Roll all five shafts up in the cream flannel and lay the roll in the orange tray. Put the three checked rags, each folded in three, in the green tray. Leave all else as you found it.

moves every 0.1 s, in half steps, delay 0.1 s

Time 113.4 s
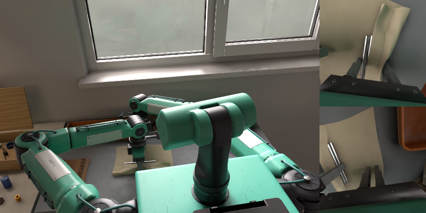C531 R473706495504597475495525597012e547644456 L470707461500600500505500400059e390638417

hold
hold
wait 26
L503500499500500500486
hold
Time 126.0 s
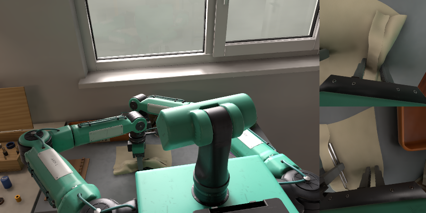C531 R473706495504597475495525597012e547644456 L470706463501599489506489401036e392639419

L501496503490500499500
L501498503
hold
hold
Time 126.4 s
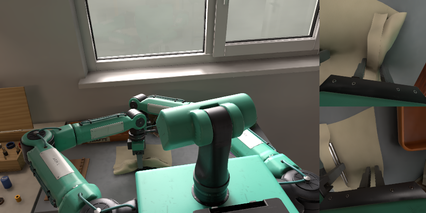C531 R473706495504597475495525597012e547644456 L470706464502599483505483402035e394639421

hold
hold
hold
hold
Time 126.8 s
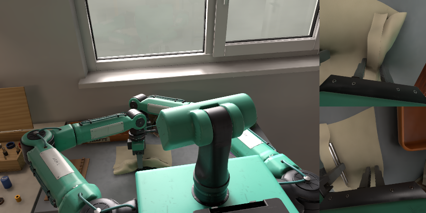C531 R473706495504597475495525597012e547644456 L470706464502599483505483402035e394639421

L501500498504500501500
L502500494506500502500
L502500492506500500500
L502500492506500500500
